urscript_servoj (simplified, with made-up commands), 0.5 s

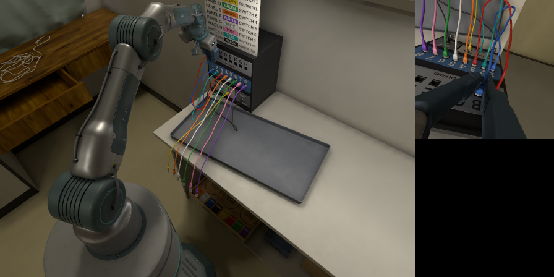R joints -27 56 57 -12 47 33, 765 332 990, 36 1 -93, -1 100 1, 10. Torso joints 221. Base. Camera 61 -424 1681, 40 50 -77, 70 -71 -9
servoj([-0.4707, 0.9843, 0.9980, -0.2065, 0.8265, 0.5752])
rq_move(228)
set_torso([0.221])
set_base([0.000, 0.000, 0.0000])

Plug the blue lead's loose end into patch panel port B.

servoj([-0.4719, 0.9766, 1.0014, -0.2068, 0.8323, 0.5759])
rq_move(185)
set_base([0.000, 0.000, 0.0003])
